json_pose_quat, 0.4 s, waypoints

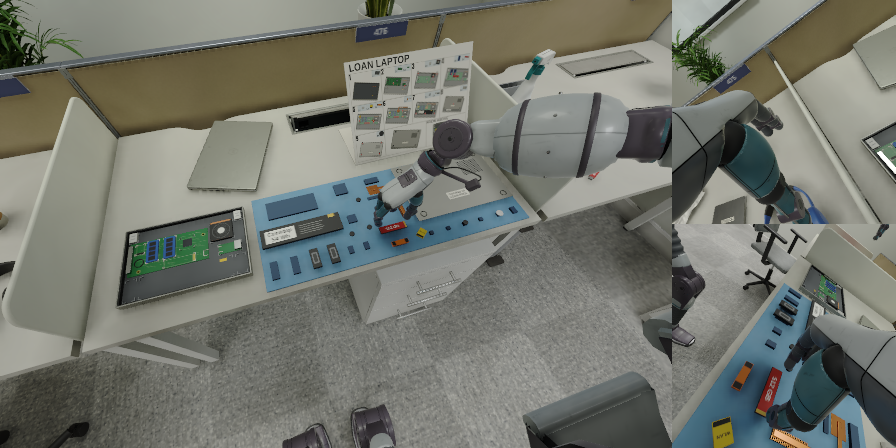R 534 -290 802, -1 0 -100, 1 100 0, 40, tips 21 16 153, 21 100 154, 8 54 93. L 642 580 1022, 0 0 -100, -100 0 0, 119, tips 21 13 152, 30 -130 154, 6 -130 154. Base. Head -17 58. Camera 180 -20 1434, 51 -15 -85, -29 -96 0
{"right": {"position": [0.534, -0.290, 0.802], "rotation": [0.007, -0.003, -1.000, 0.002], "gripper": 0.040, "thumb": [0.021, 0.016, 0.153], "index": [0.021, 0.100, 0.154], "middle": [0.008, 0.054, 0.093]}, "left": {"position": [0.642, 0.580, 1.022], "rotation": [0.000, 0.707, -0.707, 0.000], "gripper": 0.119, "thumb": [0.021, 0.013, 0.152], "index": [0.030, -0.130, 0.154], "middle": [0.006, -0.130, 0.154]}, "base": [0.000, 0.000, 0.000], "head": [-0.290, 1.009]}

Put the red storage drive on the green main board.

{"right": {"position": [0.528, -0.290, 0.794], "rotation": [0.008, -0.003, -1.000, 0.006], "middle": [0.008, 0.055, 0.092]}}
